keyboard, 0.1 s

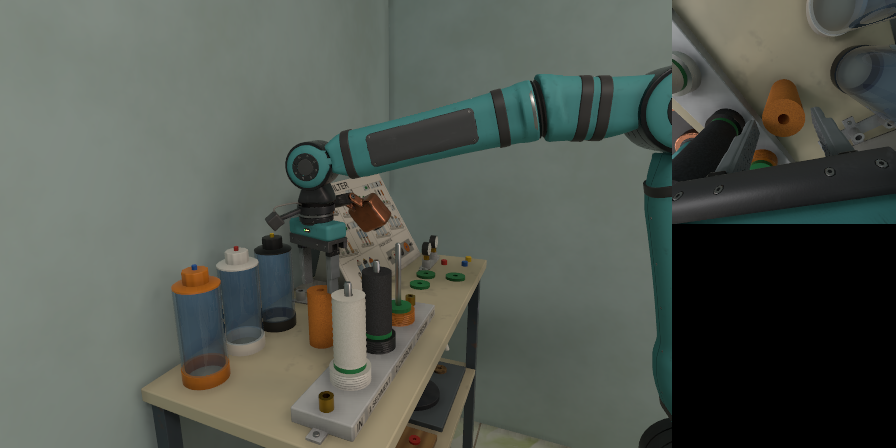R -41 294 776, 0 100 0, -69 0 72, 63. Camera 421, -1 23 97, 100 3 0

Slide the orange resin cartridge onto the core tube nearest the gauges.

> f4
